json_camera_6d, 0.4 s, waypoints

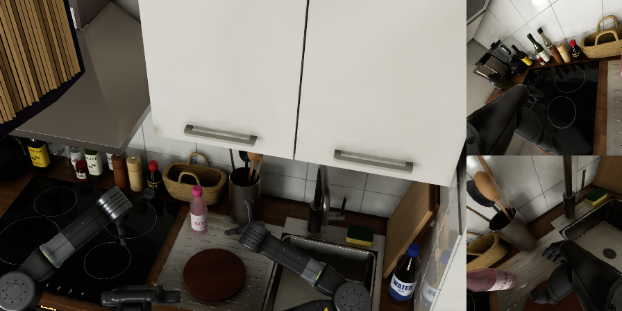R 19 235 1764, -61 16 77, 78 -5 63, 71, tips 15 4 124, 21 90 125, 4 90 125, -13 90 122, -28 92 108. L -339 208 1629, 0 76 65, 50 56 -66, 96, tips 15 12 123, 21 -106 124, 4 -106 125, -13 -107 122, -28 -104 102. Camera 2363, 0 -76 -65
{"right": {"position": [0.019, 0.235, 1.764], "rotation": [-0.141, -0.986, 0.094, 0.778, -0.052, 0.626], "gripper": 0.071, "thumb": [0.015, 0.004, 0.124], "index": [0.021, 0.090, 0.125], "middle": [0.004, 0.090, 0.125], "ring": [-0.013, 0.090, 0.122], "little": [-0.028, 0.092, 0.108]}, "left": {"position": [-0.339, 0.208, 1.629], "rotation": [0.869, -0.323, 0.375, 0.495, 0.564, -0.661], "gripper": 0.096, "thumb": [0.015, 0.012, 0.123], "index": [0.021, -0.106, 0.124], "middle": [0.004, -0.106, 0.125], "ring": [-0.013, -0.107, 0.122], "little": [-0.028, -0.104, 0.102]}}

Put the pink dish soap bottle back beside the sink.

{"right": {"position": [-0.072, 0.192, 1.805], "rotation": [-0.237, -0.901, -0.364, 0.802, -0.393, 0.450], "gripper": 0.076, "thumb": [0.015, 0.001, 0.124], "index": [0.021, 0.093, 0.125], "middle": [0.004, 0.093, 0.125], "ring": [-0.013, 0.093, 0.122], "little": [-0.028, 0.094, 0.107]}, "left": {"position": [-0.340, 0.208, 1.630], "rotation": [0.869, -0.323, 0.375, 0.495, 0.563, -0.662], "gripper": 0.096, "thumb": [0.015, 0.012, 0.123], "index": [0.021, -0.106, 0.124], "middle": [0.004, -0.106, 0.125], "ring": [-0.013, -0.107, 0.122], "little": [-0.028, -0.104, 0.102]}}
